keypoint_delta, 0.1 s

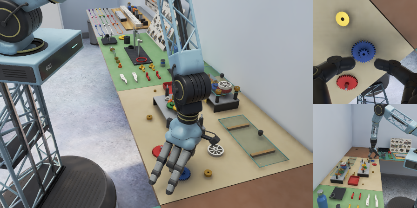R 83 618 596, -4 100 -4, -56 -6 -82, 35, tips 0 -30 158, 30 125 157, 0 28 160, -30 122 159. Base. Camera 666, 0 54 84, 100 0 0

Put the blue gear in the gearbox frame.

R500505501503501502498500494t500500500i500500500m500499500r500503497 B500500500
